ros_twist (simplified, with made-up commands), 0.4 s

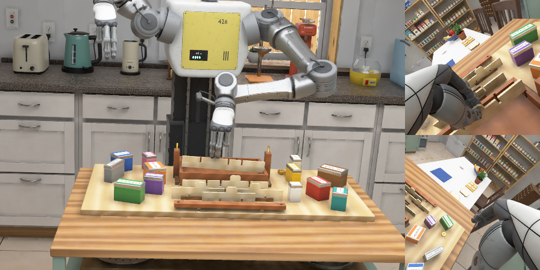R 475 -393 413, 0 0 -100, 100 0 0, 104, tips 9 -10 133, 26 112 135, 7 113 135, -11 43 71. L 587 -62 114, 7 -5 -100, -98 20 -8, 0, tips 17 -43 134, 25 -59 135, 8 -57 135, -12 -46 60. Base. Camera 2474 -485 715, -94 19 -27, 18 98 5

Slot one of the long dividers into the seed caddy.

right_twist: {linear: {x: 0.000, y: 0.000, z: 0.000}, angular: {x: 0.00, y: 0.00, z: 0.00}}
right_gripper: {position: 0.104}
right_thumb: {thumb_x: 0.000, thumb_y: 0.000, thumb_z: 0.000}
right_index: {index_x: 0.000, index_y: 0.000, index_z: 0.000}
right_middle: {middle_x: 0.000, middle_y: 0.000, middle_z: 0.000}
right_ring: {ring_x: 0.000, ring_y: 0.000, ring_z: 0.000}
left_twist: {linear: {x: 0.002, y: 0.001, z: -0.012}, angular: {x: 0.06, y: -0.01, z: 0.00}}
left_gripper: {position: 0.000}
left_thumb: {thumb_x: 0.000, thumb_y: 0.000, thumb_z: 0.000}
left_index: {index_x: 0.000, index_y: 0.000, index_z: 0.000}
left_middle: {middle_x: 0.000, middle_y: 0.000, middle_z: 0.000}
left_ring: {ring_x: 0.000, ring_y: 0.000, ring_z: 0.000}
cmd_vel: {linear: {x: 0.000, y: 0.000}, angular: {z: 0.000}}
